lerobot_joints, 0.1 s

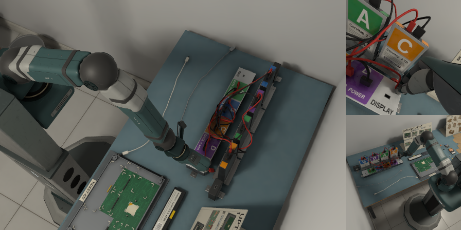R joints 83 61 100 -19 14, 155 -579 57, 14 -1 -99, -6 -100 0, 0, tips 13 39 126, 18 47 124, 6 45 63. Torso joints 768. Base. Camera -261 -808 1431, 36 28 -89, 49 -87 -7
{"j1.pos": 82.9, "j2.pos": 61.0, "j3.pos": 100.0, "j4.pos": -19.1, "j5.pos": 13.6, "grip.pos": 0, "thumb_x.pos": 13.1, "thumb_y.pos": 38.8, "thumb_z.pos": 126.3, "index_x.pos": 17.5, "index_y.pos": 46.6, "index_z.pos": 124.0, "middle_x.pos": 6.3, "middle_y.pos": 45.3, "middle_z.pos": 62.6, "t1.pos": 768.2, "forward.pos": 0.0, "left.pos": 0.0, "turn_left.pos": 0.0}

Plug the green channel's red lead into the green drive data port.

{"j1.pos": 83.1, "j2.pos": 60.1, "j3.pos": 99.7, "j4.pos": -17.9, "j5.pos": 13.4, "grip.pos": 0, "thumb_x.pos": 16.5, "thumb_y.pos": 58.9, "thumb_z.pos": 119.8, "index_x.pos": 20.1, "index_y.pos": 34.9, "index_z.pos": 118.7, "middle_x.pos": 6.4, "middle_y.pos": 44.7, "middle_z.pos": 63.1, "t1.pos": 768.2, "forward.pos": 0.1, "left.pos": 0.0, "turn_left.pos": 0.0}
